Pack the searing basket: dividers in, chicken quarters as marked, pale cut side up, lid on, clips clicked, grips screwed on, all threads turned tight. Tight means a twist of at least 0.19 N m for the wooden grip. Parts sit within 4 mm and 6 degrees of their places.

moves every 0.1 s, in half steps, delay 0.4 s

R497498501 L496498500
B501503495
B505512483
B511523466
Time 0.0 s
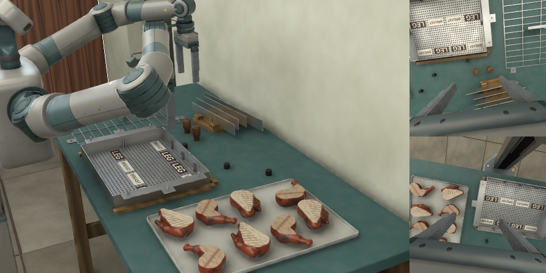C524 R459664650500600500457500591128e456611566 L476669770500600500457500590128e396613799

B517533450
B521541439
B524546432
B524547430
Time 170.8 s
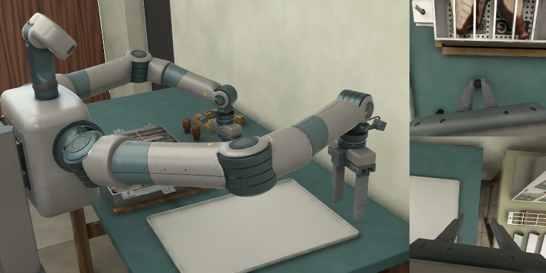C524 R578688549500600500534500406078e512626494 L508733703500600500444500583021e432644734

L460388534500498500500e459436523
L433406561
L409430584499496502500
L392458601499496502500
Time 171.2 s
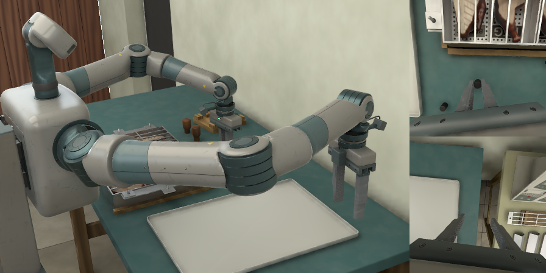C524 R578688549500600500534500406078e512626494 L508723703500600500444500583021e431638735

L385480609499496502500
L383494610499496502500
L383498610499496502500e376506552
L381498609500496500500e375506545
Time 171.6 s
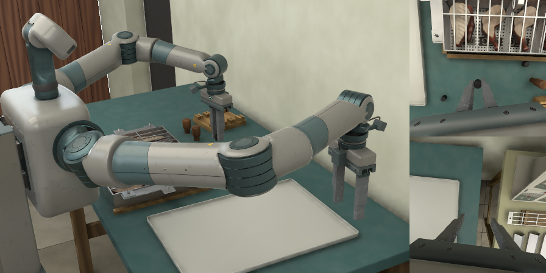C524 R578688549500600500534500406078e512626494 L500707711500600501443500582021e420628742

L380498611500496500500e373508538
L380498611500496500500e376512531
L380500611499496502500
L382500612501496503500
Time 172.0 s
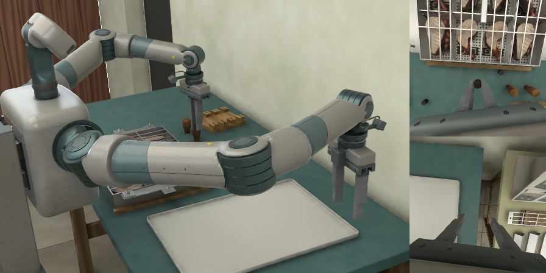C524 R578688549500600500534500406078e512626494 L480704730500600500441500581021e398628753

L383500610502496501500
L390506602502496501500
L400516591
L422532572e441518499
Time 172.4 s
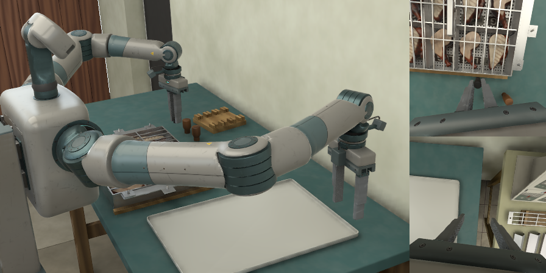C524 R577688549500600500534500406078e512626494 L458704751500600499439501579021e370631760

R498498499 L444542554502498501500
L467540531
L484532513
hold
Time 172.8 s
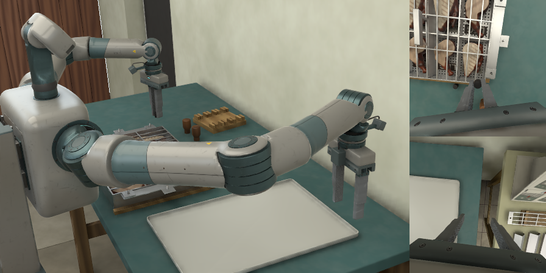C524 R577688549500600500534500406078e512626494 L440706769500600500438500578021e354635760

hold
hold
hold
hold
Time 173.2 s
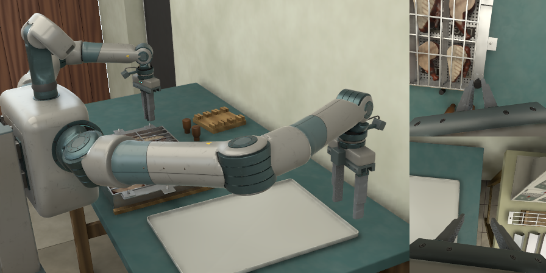C524 R577688549500600500534500406078e512626494 L435712774500600500437500578021e351636760

hold
L499500497
hold
L499498497
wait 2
L498506499
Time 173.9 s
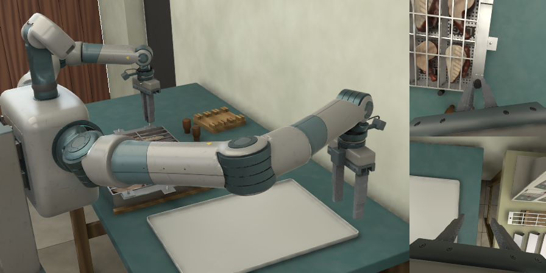C524 R577688549500600500534500406078e512626494 L435713774500600500437500578021e351637760

L498512499498500499500
L498518499
L498520499
L498524499
L498528499
L498528499
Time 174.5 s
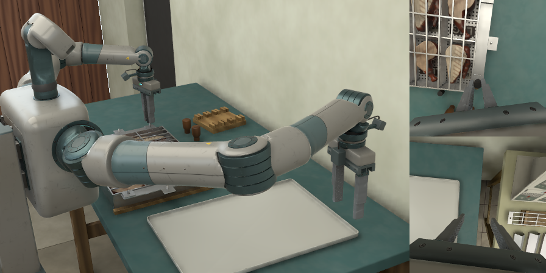C524 R577688549500600500534500406078e512626494 L435715774500600500437500578021e351638760

L498524499
L498518499
L498512499
L498510499
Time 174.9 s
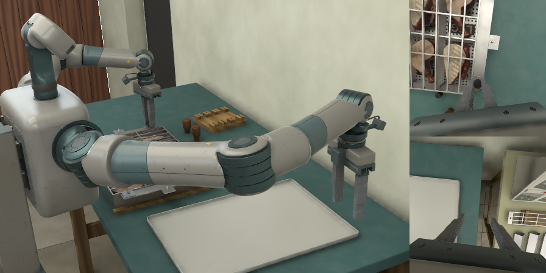C524 R577688549500600500534500406078e512626494 L435719774500600500437500578021e351639761

hold
L498510499500500500500
hold
hold
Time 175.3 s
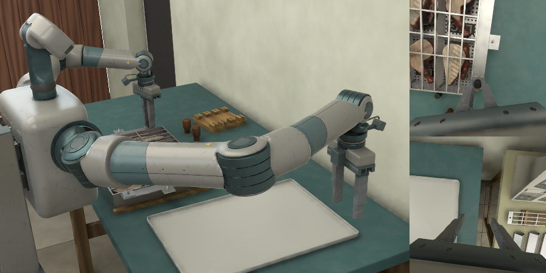C524 R577688549500600500534500406078e512626495 L435719774500600500437500578021e352639761

L498506499
L498504499
L500500500
L500496500
L500494500
hold
